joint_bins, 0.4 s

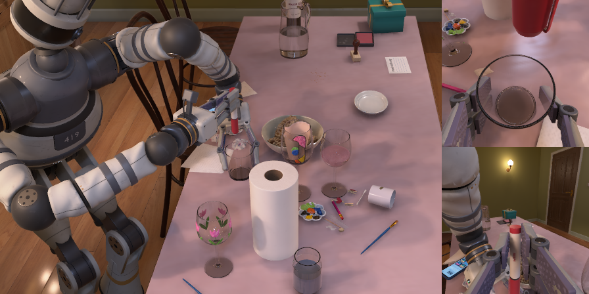R joints 104 8 105 87 137 25 -62, 406 244 234, -13 99 0, 99 13 0, 14. L joints 148 -10 -48 135 113 -91 -161, 403 268 40, 59 -46 -67, -61 -79 0, 65. Torso joints 305. Camera 1256 -558 920, -61 55 -57, 70 71 -7

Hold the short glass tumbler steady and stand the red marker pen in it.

93 125 134 118 120 139 99 20 128 128 128 128 128 128 128 110 128
